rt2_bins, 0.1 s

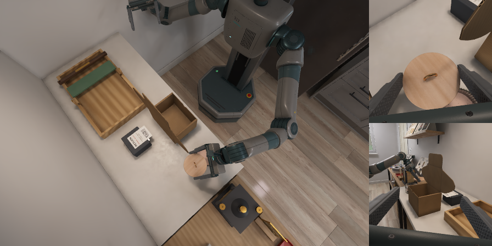R 493 -374 306, 57 82 -10, 81 -58 -11, 128. L 833 282 125, 50 -37 -78, -60 -80 -1, 113. Base. Camera 928 314 1069, -22 -22 -95, -68 73 -1

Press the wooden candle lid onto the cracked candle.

0 128 128 128 128 128 128 0 113 129 126 128 128 128 50 128 128 128
